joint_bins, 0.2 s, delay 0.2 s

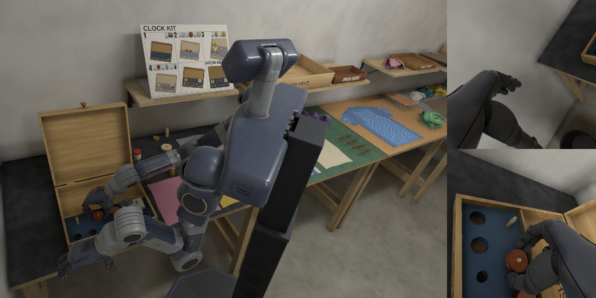R joints -10 43 -61 68 7 -68 54, 501 129 45, 0 0 -100, 96 27 0, 42, tips 15 18 124, 23 75 125, 6 75 125, -10 41 64, -22 40 57. L joints 2 9 50 136 11 -108 -22, 309 382 194, 0 -1 -100, -91 -42 0, 96, tips 15 12 123, 21 -106 124, 4 -106 125, -13 -107 122, -28 -104 102. Torso joints 615. Base. Camera -90 742 996, 21 -78 -59, -92 -36 15

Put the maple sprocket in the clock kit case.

128 132 131 135 131 119 125 110 128 128 128 128 128 128 128 128 128 128 128 128 129 128 129 128 128 128 128 128 128 128 255 128 128 128 128 128 128 128 128 128 128 128 128 128 128 128 128 128 128 128
